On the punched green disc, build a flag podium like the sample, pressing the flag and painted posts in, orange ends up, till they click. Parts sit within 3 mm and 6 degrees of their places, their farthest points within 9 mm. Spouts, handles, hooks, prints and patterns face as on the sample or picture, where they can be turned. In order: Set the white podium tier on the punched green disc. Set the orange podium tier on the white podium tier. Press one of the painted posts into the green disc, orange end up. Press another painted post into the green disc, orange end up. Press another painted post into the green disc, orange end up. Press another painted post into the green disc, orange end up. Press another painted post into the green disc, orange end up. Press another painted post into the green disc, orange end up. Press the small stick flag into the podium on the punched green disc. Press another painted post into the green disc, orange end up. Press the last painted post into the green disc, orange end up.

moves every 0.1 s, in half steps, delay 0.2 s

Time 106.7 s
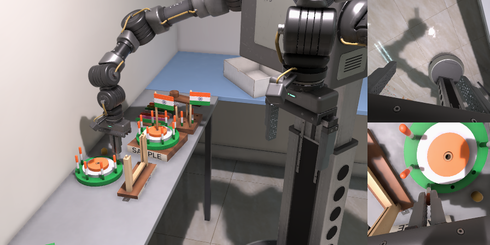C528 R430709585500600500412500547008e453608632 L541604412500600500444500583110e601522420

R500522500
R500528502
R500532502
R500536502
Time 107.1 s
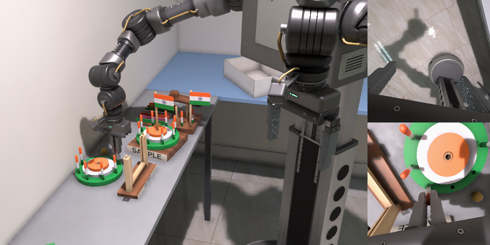C528 R430709585499600501412499547008e453609631 L541604412500600500444500583110e601522420

R498504500
hold
hold
hold
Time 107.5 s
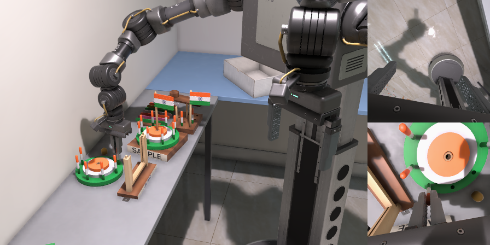C528 R430709585499600500412500547008e453609631 L541604412500600500444500583110e601522420

hold
hold
R500500500500500498500
hold
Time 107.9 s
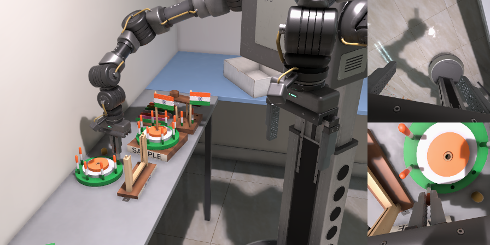C528 R430709585500600500412500547008e453609631 L541604412500600500444500583110e601522420

hold
R500500500
R500500500500500500517
hold
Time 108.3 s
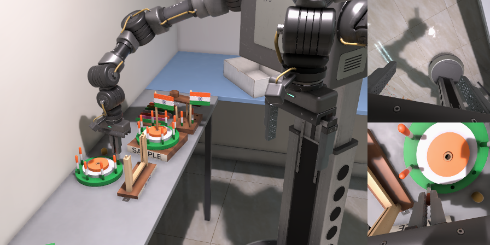C528 R430709585500600500412500547008e453609632 L540604412500600500444500583110e601522420

hold
hold
hold
hold
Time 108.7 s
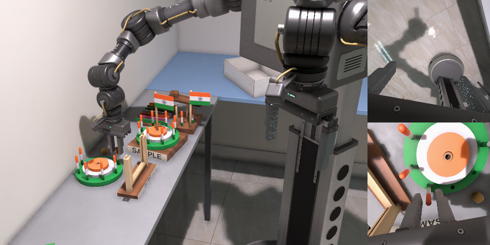C528 R430710585500600500412501547025e453609631 L540604412500600500444500583110e601522420

R500496500
R500486502500500502500
R501470506500498502500
R502448512500494500500
R501436528500484500500
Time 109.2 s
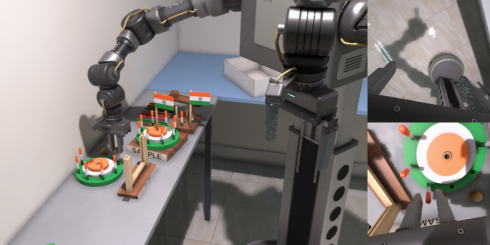C528 R430708585500600500412500547025e453608632 L540604412500600500444500583110e601522420

R503440560502472500500
R506452588502460500500
R507462604502450498500
R511470612502444498500
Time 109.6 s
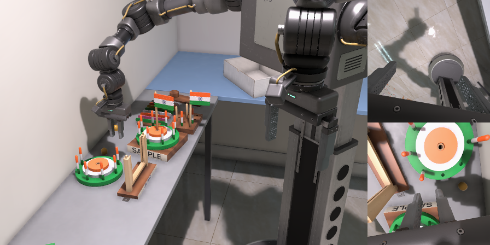C528 R431696594499600501406499534025e453601640 L540604412500600500444500583110e601522420

R515476611500440500500
R527478609500438500500
R540482604502434500500
R553486600502432500500
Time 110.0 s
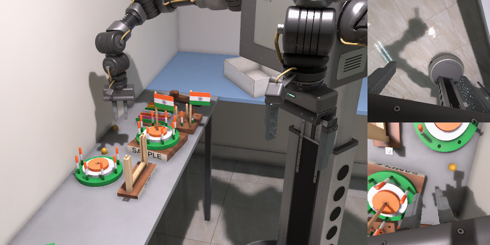C528 R433689616500600501400500493025e460592659 L540604412500600500444500583110e601522420

R564490592502432500500
R577492585502430500500
R587490573500432500500
R595484562500434500500
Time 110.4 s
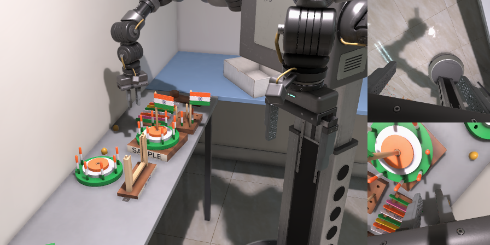C528 R445687637499600502415500447025e472583675 L540604412500600500444500583110e601522420

R601476548500436500500
R604468533500438500500e567452544
R603462519500442500500
R603460507500446500500
